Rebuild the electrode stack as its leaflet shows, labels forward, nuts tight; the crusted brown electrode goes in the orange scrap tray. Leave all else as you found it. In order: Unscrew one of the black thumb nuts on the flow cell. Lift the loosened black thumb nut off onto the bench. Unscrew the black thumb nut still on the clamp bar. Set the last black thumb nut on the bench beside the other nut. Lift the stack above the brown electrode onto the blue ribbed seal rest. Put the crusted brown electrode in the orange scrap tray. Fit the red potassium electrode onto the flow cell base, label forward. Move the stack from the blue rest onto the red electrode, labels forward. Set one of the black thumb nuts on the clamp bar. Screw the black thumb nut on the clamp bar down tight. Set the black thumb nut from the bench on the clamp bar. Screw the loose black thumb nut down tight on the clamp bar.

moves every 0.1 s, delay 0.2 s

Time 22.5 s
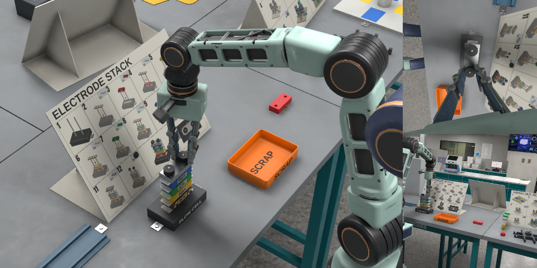C542 R494753521500600500402500518025e569663479

R501500501500468500500
hold
hold
hold
R501500501501502500510
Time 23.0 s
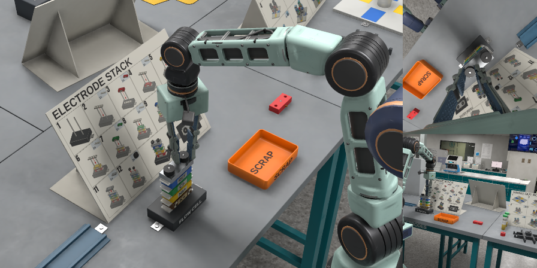C542 R494753521500600500408500460025e570663481

R501500501501508500509
R500500501500527500500
R499500499500545500500
R500500499500554500500
R500500500500555500500
R500500500500554500500
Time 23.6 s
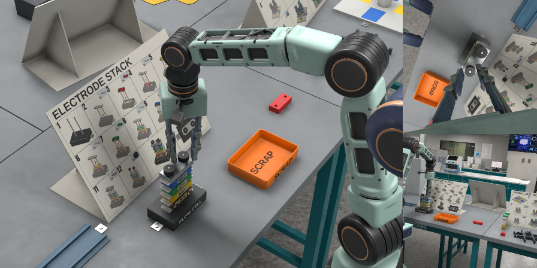C542 R494753522500600501400500497034e569663480

R500500500500555500500
R500499500500555500500
R500500500500555500500
R500500500500555500500
R500500500500556500500
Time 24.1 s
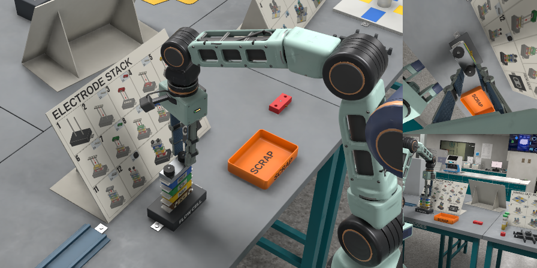C542 R494753521500600501447500584034e568663478

R500500500500555500500
R500500500500555500500
R500500500500555500500
R500500500500555500500
R500500500500555500500
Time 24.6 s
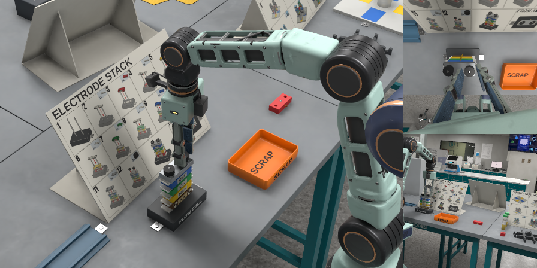C542 R494753521501600500546499589034e567663476

R500500500500555500500
R500500500500555500500
R500500500500555500500
R500500501500555500500
R500500500500555500500
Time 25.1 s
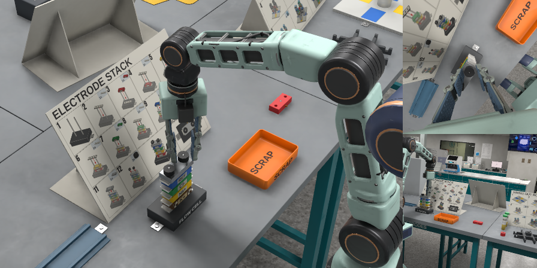C542 R494753521501600500600499505034e566663475

R500500500500554500500
R500500500501554500500
R500500500501555500500
R500500500500552500482
R500500500500533500500
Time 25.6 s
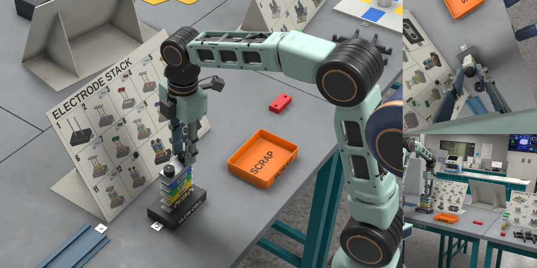C542 R494753522501600500555500416034e565663474

R500500500500511500500
R500500500500481500500
R500500501500457500500
R500500500500446500500e504500506
R500500500500445500500
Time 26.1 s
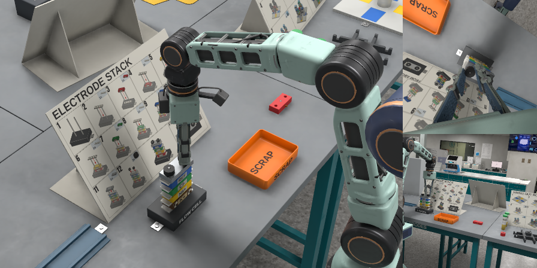C542 R494753521501600500519500402025e565663473

R500500500500445500500
R500500500500444500500
R500500500500445500500
R501500500500445500500
R501500499500445500500
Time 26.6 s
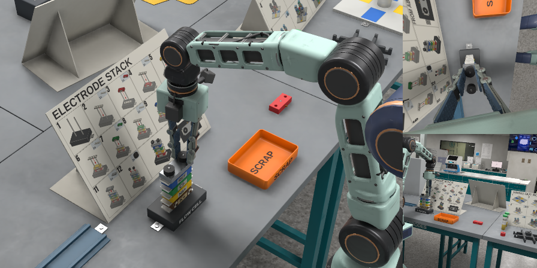C542 R494753522501600501594500466024e566663475

R501500499500445500500
R501500499500445500500
R501500499500444500500
R502500500500445500500
R502500500500446499500
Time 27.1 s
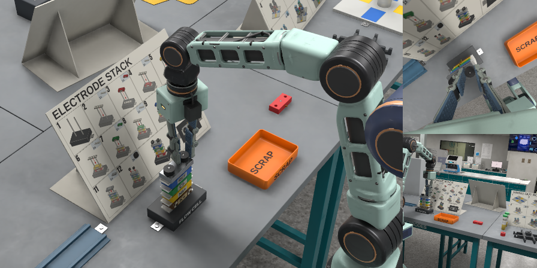C542 R494753522500600501577499564024e567663476

R502500500500445499500
R502500500500445499500
R502500500500445499500
R502500500500445499500
R502500500500445499500
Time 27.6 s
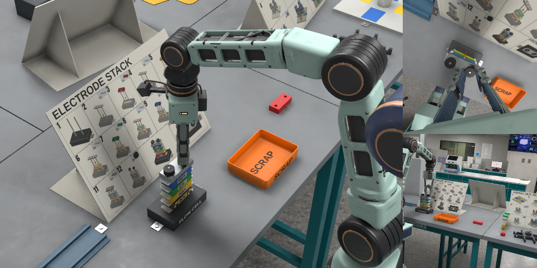C542 R493753521500600500483500599024e568663478

R502500501500446499500
R502500501500445500500
R502500501500445500500
R501500501501445499500
R501500501501449500500
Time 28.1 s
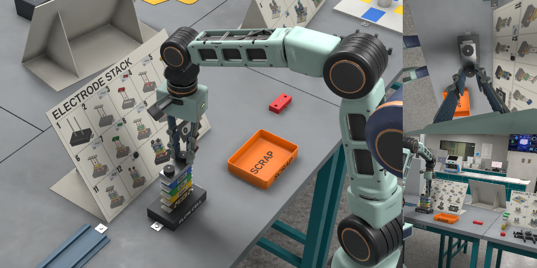C542 R494753521500600500406500535024e569663479

R501500501500469500500
R501500501500488500500
hold
hold
R501500501500503500510
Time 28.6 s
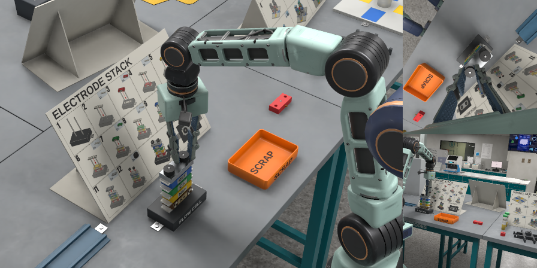C542 R494753521500600500406500466024e570663480

R501500500500508500500
R500500500500526500500
R499500500500545500500
R499500500500554500500
R500500500500555500500
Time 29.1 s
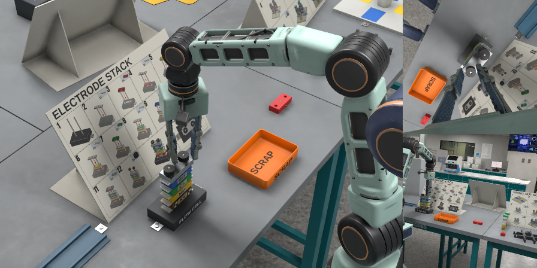C542 R494753521500600500400500493035e569663480

R500499500500555500500
R500500500500556500500
R500500500500555500500
R500500500500554500500
R500500500500555500500
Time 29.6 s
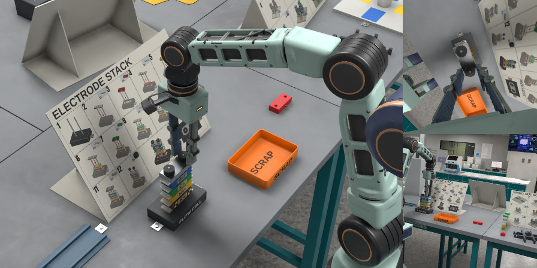C542 R494753521500600500436500577035e568663478

R500500500500555500500
R500500500500555500500
R500500500500555500500
R500500500500555500500
R500500500500555500500
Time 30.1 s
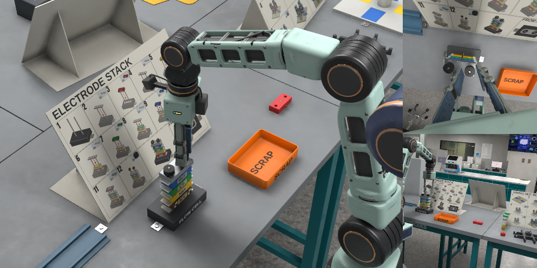C542 R494753521500600501533499594035e567663476

R500500500500555500500
R500500500500554500500
R500500501500555500500
R500500500500555500500
R500500500500555500500
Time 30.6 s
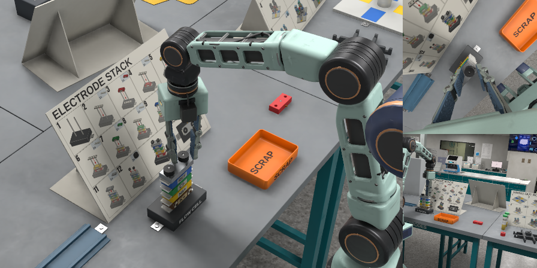C542 R494753521501600501600499508035e566663475

R500500500500556500500
R500500500500555500500
R500500500500554500500
R500500500500555500500
R500500500500551500481
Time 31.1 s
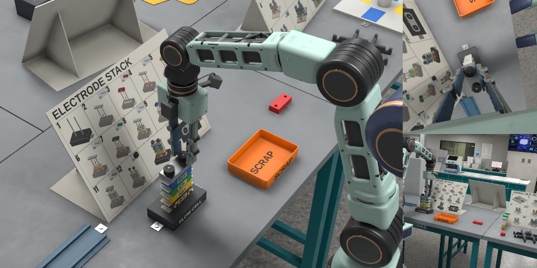C542 R494753522501600500566500424035e565663474

R500500501500535500500
R500500500500511500500
R500500500500481500500
R500500500500457500500
R500500500500447500500e505500505
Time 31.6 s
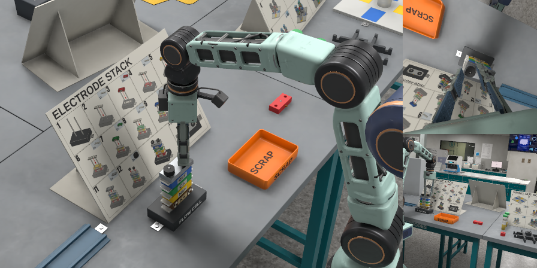C542 R494753522501600500505500400035e565663473

R500500500500445500500
R500500500500446500500
R500500500500445500500
R501500500500444500500
R501500499500445500500
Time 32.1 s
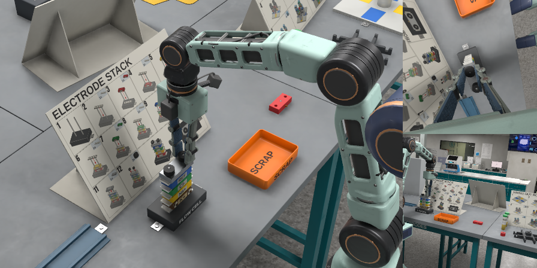C542 R494753522501600500580500440025e566663475

R501500499500445500500
R501500499500446500500
R501500499499445500500
R501500499499445500500
R502500499500444500500
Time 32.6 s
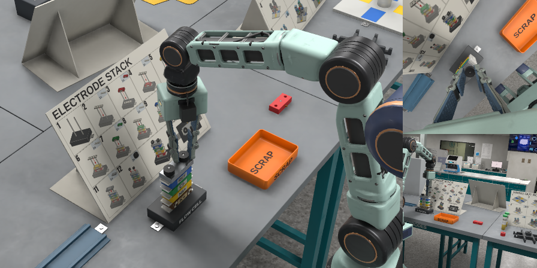C542 R494753522500600501588499548025e567663476

R502500499500444500500
R502500499500445499500
R502500500500445499500
R502500500500444499500
R502500500500445499500
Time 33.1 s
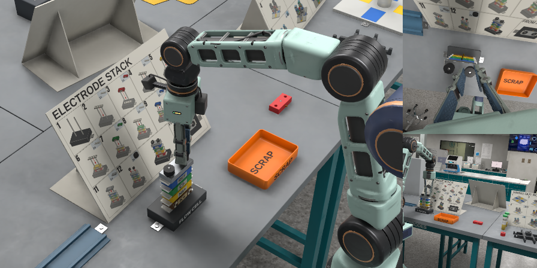C542 R494753521500600501513499599025e568663477

R502500500500446499500
R502500500500445499500
R502499500500445499500
R502499500500445499500
R501498500500445500500
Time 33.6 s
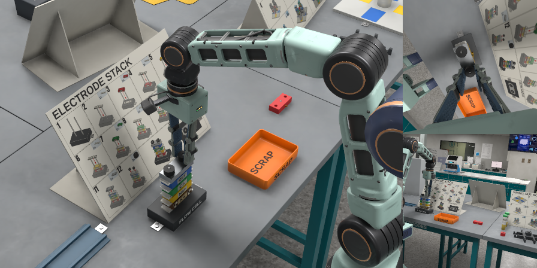C542 R494752521500600500420500560025e569663479

R501497500500446500500
R501497500500445499500
R501498500500449500500e504501506
R500500500500468500500
R500500500500489500500
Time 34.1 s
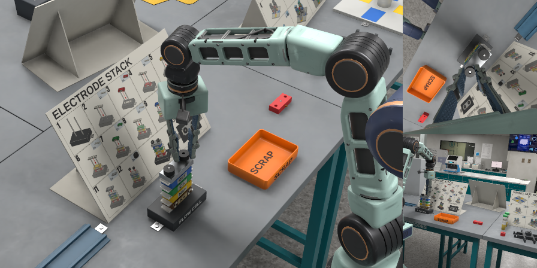C542 R494752521501600500412501453025e570663481

hold
hold
R500493501
R501487500500501500500
R504484498500507500500
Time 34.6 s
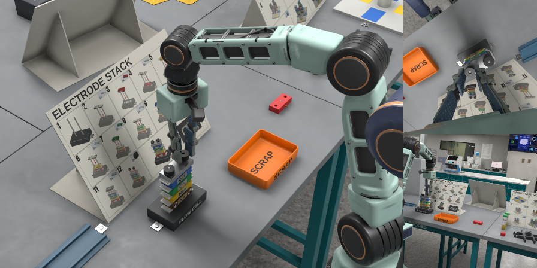C542 R494751521501600500422501438025e571663482

R507484496500515500500
R513489492500526500500
R517496489500536500500
R519499487500542500500
R520500486500544499500
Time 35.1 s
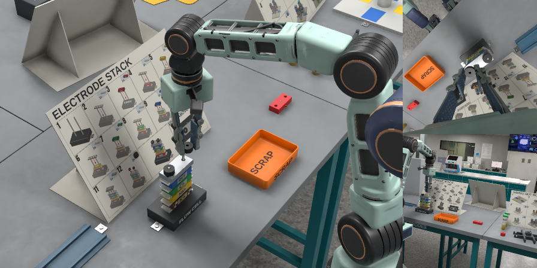C542 R497744519500600500410500457025e573662477

R520503487500544499500
R519506488500544500500
R516510489500545500500
R514515490500545500500
R511522493499545500500
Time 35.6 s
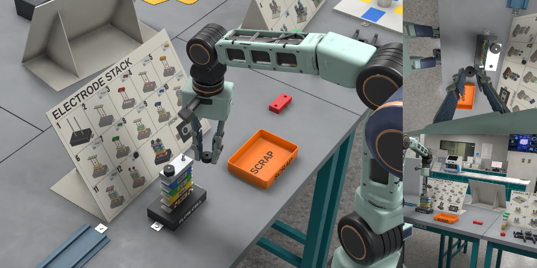C542 R508745512500600501407500537025e581659465

R509527495499545500500
R505533497500545500500
R503538498501545500500
R501542500500545500500
R500543500500544500500
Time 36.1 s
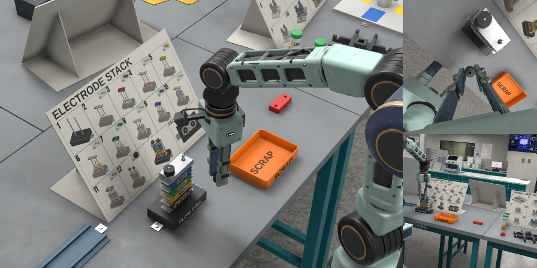C542 R513758508500600500468500595025e582659462

R500542501500543500500
R500537500501538501500
R501529500501529501500
R501520500500518500500
R500514500500509500500
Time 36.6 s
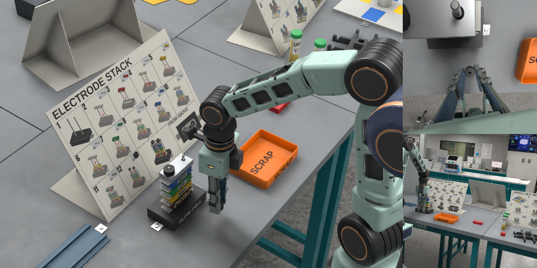C542 R514781508501600500546499589025e576660472

R500510500500502500519
hold
R500501500
R500500500
hold
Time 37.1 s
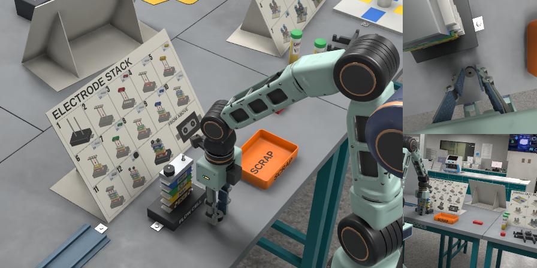C542 R514789508501600500560499580036e573662476

hold
R500494500
R500486500500503500500
R500477500500511500500
R500469500500521500500
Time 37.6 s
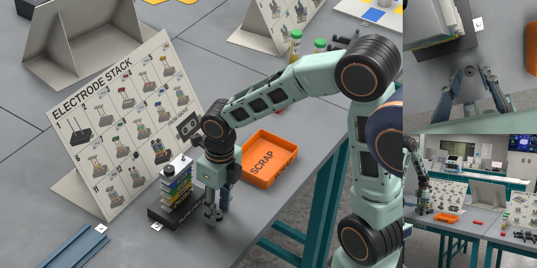C542 R514787508501600500560499580044e573661475

R500461500500532500500
R500456499500540500500
R499454499500543500500
R498455500500544500500
R495459500500544500500
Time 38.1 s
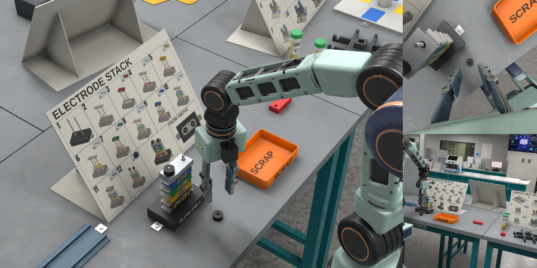C542 R514767508500600501593500537044e580659465

R492465501499544500500
R486472501499544500500
R481479502500544499500
R476487502500543499500
R472493503500544500500
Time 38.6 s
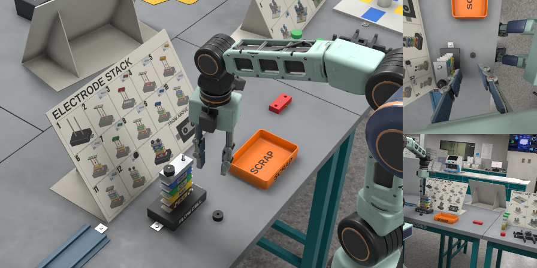C542 R509747509500600501589500455044e583659461

R469497504500544500500
R467500503500544501500
R469503503500540501500e481506521
R474504502500535501500
R482507502500524500500
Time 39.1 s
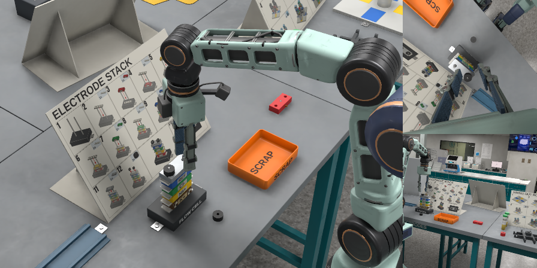C542 R493744510501600500528500404044e573661472

R490508500500513500500
R496505501501506501500
R500502501
hold
hold
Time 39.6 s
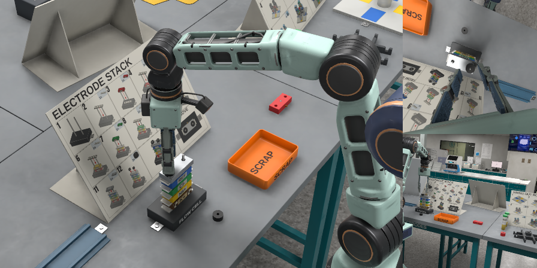C542 R486747511501600501496501400044e566663478

R499506500
R499512500
R499514500
R500512499
R500507499
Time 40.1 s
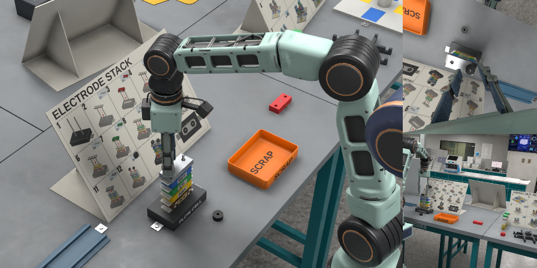C542 R486751511500600501496501400044e566663478

hold
hold
R500500500500500500472
hold
hold
hold
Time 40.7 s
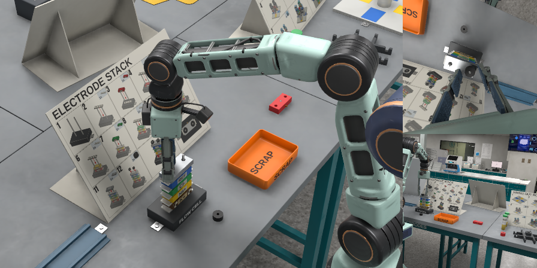C542 R486753511500600501497501400041e566664479

hold
hold
hold
hold
hold
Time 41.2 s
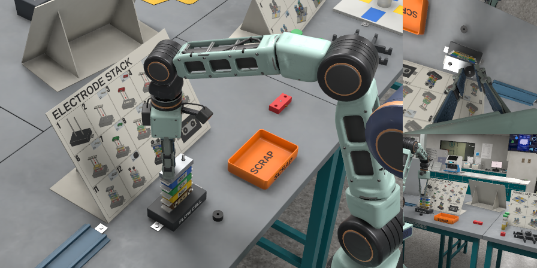C542 R486753511500600501497501400025e566664479

hold
R500500500500477500500
R500499500500454500500
R501499500500446500500
R501500500500444500500
R501500500500444499500e502502508
R501499500500445499500
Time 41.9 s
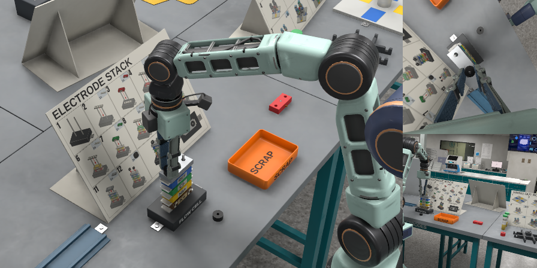C542 R486753511500600501557501418024e566664479

R501499500499445500500
R501500500499445499500
R501500500500445499500
R501500500500445499500e502502510
R501500500500446499500
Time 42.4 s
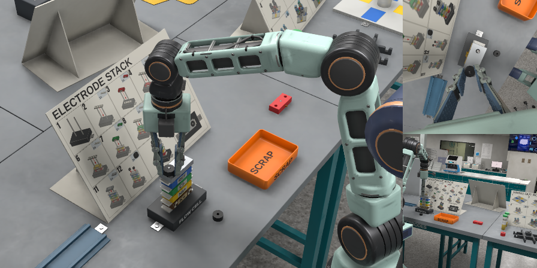C542 R486753511500600501600500509024e567664483

R501500500500445499500
R501500500500444499500
R501500500500445499500
R501500500500446499500e502504514
R501500500500445499500
